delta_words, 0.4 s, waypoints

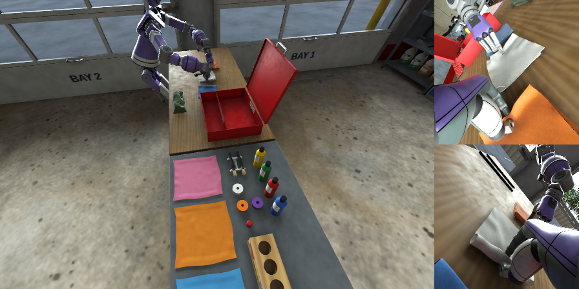R -97 859 1461, 22 97 14, -17 -10 98, 0, tips 16 37 121, 17 56 122, 6 43 70, -10 41 62. L -71 860 1683, 24 97 8, -18 -3 98, 0, tips 15 -37 121, 17 -57 122, 6 -43 71, -10 -40 63. Base. Camera 1734, -1 76 64, 100 2 0

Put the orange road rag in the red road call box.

R down 2 tipaway 0 open 4t499497501i499504503m500500496r500501496 L down 3 away 1 tipaway 0t500500502i499500501m500500495r500499496 B500500500
